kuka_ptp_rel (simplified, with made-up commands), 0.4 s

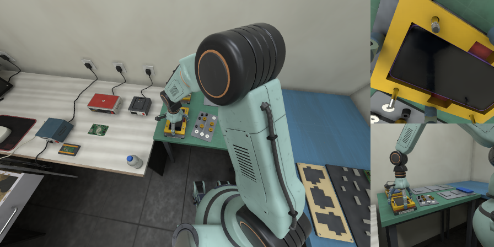R joints -32 34 106 -9 33 50, 397 264 856, 2 0 -100, 99 -16 2, 125, tips 0 -65 150, 66 34 148, -65 34 148. Torso joints 271. Base. Camera 39 210 1503, 49 0 -87, -1 -100 0

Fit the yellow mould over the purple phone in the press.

PTP_REL {A1 0.00, A2 0.13, A3 -0.04, A4 -0.02, A5 -0.08, A6 0.03}
GRIP(136.2)
SET_thumb({thumb_x 0.0, thumb_y -11.4, thumb_z -0.1})
SET_index({index_x 27.0, index_y 7.3, index_z -4.2})
SET_middle({middle_x -28.2, middle_y 8.2, middle_z -4.1})
